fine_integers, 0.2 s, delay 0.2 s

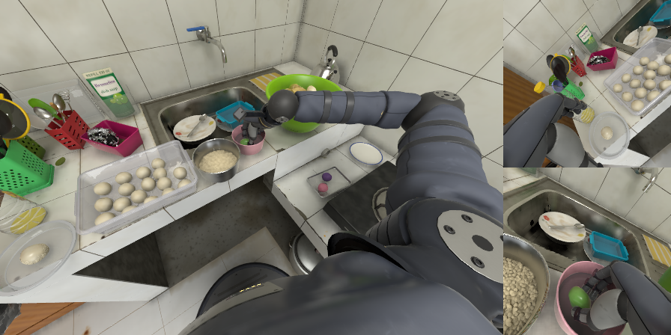R 526 -201 218, 1 17 -99, 100 -3 1, 22, tips 22 29 126, 21 68 126, 3 65 125, -10 38 59, -21 38 54. L 322 352 423, 0 0 -100, -100 0 0, 96, tips 15 12 123, 21 -106 124, 4 -106 125, -13 -107 122, -28 -104 102. Head -24 52. Camera 119 -31 633, 56 -25 -79, -41 -91 0
52607,-20138,21849,-21655,-21043,-1925,2239,2162,2897,12609,2111,6820,12562,251,6453,12500,-961,3789,5905,-2132,3756,5414,32178,35177,42330,22214,-22213,-1,9600,1504,1200,12308,2111,-10567,12423,400,-10620,12530,-1255,-10689,12155,-2816,-10437,10222,-4198,9069

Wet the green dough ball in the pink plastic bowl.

52622,-20130,21841,-21641,-21030,-1921,4139,1227,1667,12292,2502,7562,12463,588,7439,12501,-961,3889,6405,-2132,3956,6014,32191,35175,42323,22217,-22207,-1,9600,1502,1198,12309,2112,-10565,12424,400,-10619,12530,-1257,-10691,12154,-2817,-10436,10223,-4179,9068
